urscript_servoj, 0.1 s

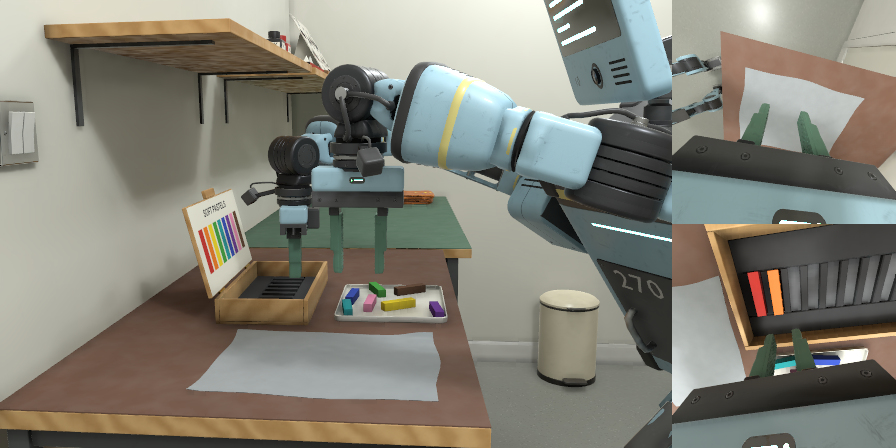R joints -22 135 52 78 114 -82 43, 601 -375 885, 1 -1 -100, -32 -95 0, 23. L joints 141 -5 -83 42 96 -105 -68, 622 -7 975, 1 0 -100, 90 -44 1, 40. Torso joints 266. Base. Camera 912 721 1152, -33 -93 -16, -94 34 -2
servoj([-0.3805, 2.3492, 0.9093, 1.3697, 1.9901, -1.4301, 0.7465]) # right
rq_move(201) # right
servoj([2.4696, -0.0850, -1.4405, 0.7257, 1.6771, -1.8392, -1.1867]) # left
rq_move(161) # left
set_torso([0.266])
set_base([0.000, 0.000, 0.0000])

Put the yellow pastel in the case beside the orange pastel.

servoj([-0.3063, 2.2221, 0.9280, 1.6481, 1.9348, -1.4432, 0.7880]) # right
servoj([2.4694, -0.0847, -1.4406, 0.7268, 1.6768, -1.8388, -1.1861]) # left
set_base([0.000, 0.000, 0.0001])
